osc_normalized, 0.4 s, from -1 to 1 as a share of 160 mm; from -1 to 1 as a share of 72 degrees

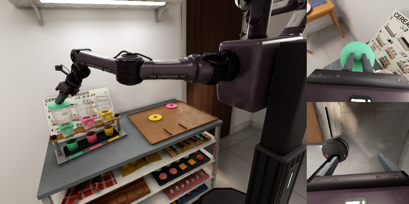R 361 -468 1210, 0 0 -100, 7 -100 0, 110. L 523 784 1116, 35 62 -70, 82 -57 -9, 21. Base. Camera -354 678 1355, 84 -40 -36, -45 -89 -8

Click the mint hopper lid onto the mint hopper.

[0.000, 0.000, 0.000, 0.000, 0.000, 0.000, -1.00, -0.005, 0.030, -0.033, -0.079, -0.008, 0.000, 1.00, 0.000, 0.000, 0.000]
